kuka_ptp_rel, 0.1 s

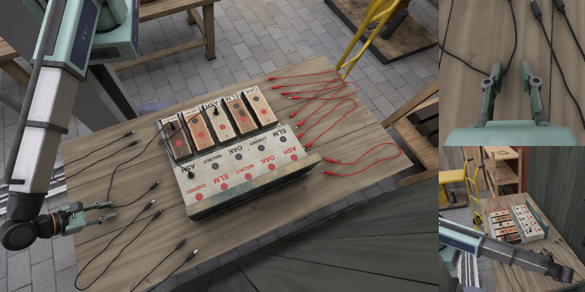R joints 105 76 146 151 36 -104 53, 15 -651 841, 66 26 -71, 37 -93 0, 30. Torso joints 696. Base. Camera 373 -808 1606, 5 41 -91, 99 -13 -1

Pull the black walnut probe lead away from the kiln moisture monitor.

PTP_REL {A1 0.00, A2 1.25, A3 -1.7, A4 -1.8, A5 0.20, A6 -1.01, A7 0.76}
